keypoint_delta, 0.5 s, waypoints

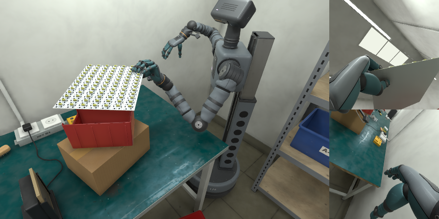R 60 480 1215, -16 99 4, -86 -13 -49, 96, tips 15 -12 123, 21 105 124, 4 106 125, -13 107 122, -28 104 102. L -122 360 744, -68 -14 -72, -1 98 -19, 0, tips 17 -40 123, 21 -52 126, 4 -52 125, -12 -52 122, -27 -48 109. Camera 714, 1 60 80, 100 -1 0

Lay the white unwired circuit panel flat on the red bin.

R500500499t500500500i500501500 L455508452518498485517498486t500465480i497525487m500510494r501503499l501501499
